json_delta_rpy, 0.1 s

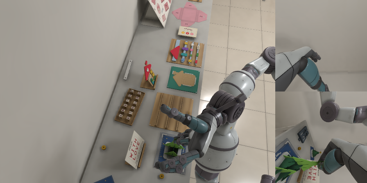R 777 87 179, 71 29 -64, -16 95 25, 0, tips 22 49 152, 25 65 155, 9 56 78. L 785 331 736, 80 46 39, 36 -89 30, 119, tips 21 14 152, 30 -130 154, 6 -130 154. Base. Camera 734 575 1314, 26 -49 -83, -90 -44 -2

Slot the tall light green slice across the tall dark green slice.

{"right": {"position": {"x": 0.1, "y": 0.0, "z": -2.0}}}
